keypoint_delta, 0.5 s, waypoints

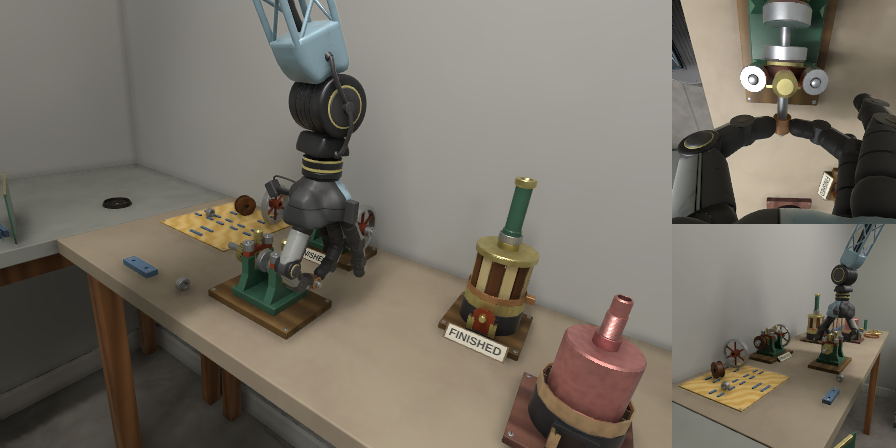R -9 313 545, 0 100 0, 57 0 82, 14, tips 0 -22 157, 30 94 176, 0 16 159, -30 95 176. Base. Camera 1253, 3 36 93, 100 -9 0

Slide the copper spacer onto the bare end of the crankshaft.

R490499507508501512492501489t500505498i500500500m500493497r500500499 B500500500
